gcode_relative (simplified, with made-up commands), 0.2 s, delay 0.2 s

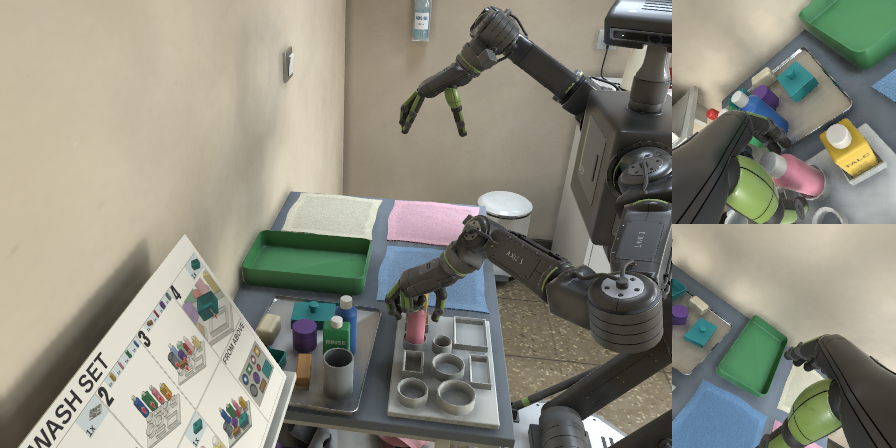R 426 27 393, 0 0 -100, 100 0 0, 96, tips 15 -12 123, 21 106 124, 4 106 125, -13 107 122, -28 104 102. L 426 263 95, 1 -2 -100, -100 0 -1, 56, tips 15 -11 124, 24 -83 125, 7 -82 125, -10 -41 62, -22 -39 57. Base. Camera 422 1255 818, 15 -87 -47, -99 -17 1

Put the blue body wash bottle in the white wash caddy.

T2 G91 G1 X0.4 Y0.2 Z5.7 A0.0 B0.0 C0.0 S66.1
T2 M100 (thumb) -0.3 4.6 -0.4
T2 M100 (index) -1.0 -4.7 -0.1
T2 M100 (middle) 0.0 -4.9 0.0
T2 M100 (ring) 0.0 1.0 0.9
